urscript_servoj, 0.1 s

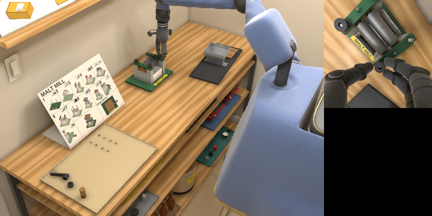R joints 105 53 -112 72 -83 11 154, 854 -607 148, 1 0 -100, 69 -72 0, 22, tips 0 -22 176, 15 22 177, -15 22 178. Torso joints 666. Base. Camera -147 1031 1297, 41 -67 -63, -85 -53 1
servoj([1.8364, 0.9333, -1.9579, 1.2543, -1.4456, 0.1957, 2.6855])
rq_move(218)
set_thumb([0.000, -0.022, 0.176])
set_index([0.015, 0.022, 0.177])
set_middle([-0.015, 0.022, 0.178])
set_torso([0.666])
set_base([0.000, 0.000, 0.0000])

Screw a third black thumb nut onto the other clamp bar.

servoj([1.8503, 0.9291, -1.9910, 1.2509, -1.4296, 0.2172, 2.2639])
rq_move(216)
set_thumb([0.000, -0.023, 0.176])
set_index([0.015, 0.023, 0.177])
set_middle([-0.015, 0.023, 0.178])
set_torso([0.668])
set_base([0.000, 0.000, -0.0001])
